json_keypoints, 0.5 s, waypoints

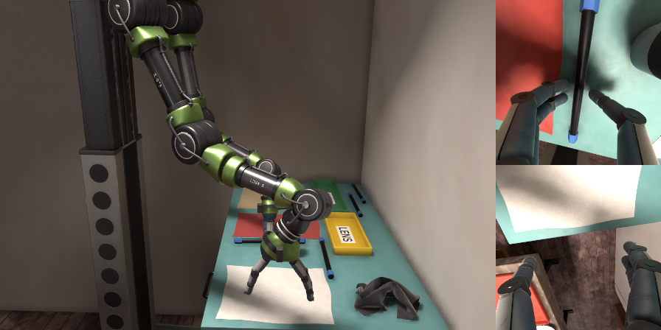R 469 -459 915, 0 0 -100, 100 0 0, 126, tips 0 -75 146, 12 74 147, -12 74 147. L 418 7 826, -1 14 -99, 11 -98 -14, 30, tips 0 24 146, 12 -23 146, -12 -23 146. Base. Camera 492 -1343 1491, -10 95 -28, 99 11 -1
{"right": {"points": [469.4, -459.1, 1035.1, 396.2, -458.9, 915.2, 542.2, -458.9, 914.9], "thumb": [0.0, -74.8, 145.6], "index": [11.5, 73.6, 146.7], "middle": [-11.5, 73.6, 146.8]}, "left": {"points": [419.2, -9.8, 944.5, 420.9, -17.9, 822.2, 415.5, 31.4, 829.1], "thumb": [0.0, 24.2, 145.6], "index": [11.5, -22.9, 146.4], "middle": [-11.5, -23.0, 146.4]}, "base": [0.0, 0.0, 0.000]}

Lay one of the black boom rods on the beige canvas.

{"right": {"points": [469.3, -459.0, 1035.1, 396.1, -458.9, 915.2, 542.2, -458.9, 915.0]}, "left": {"points": [418.4, -10.2, 936.1, 420.1, -18.5, 813.7, 414.7, 31.3, 820.7], "thumb": [0.0, 24.4, 145.7], "index": [11.5, -23.3, 146.5], "middle": [-11.5, -23.3, 146.5]}}
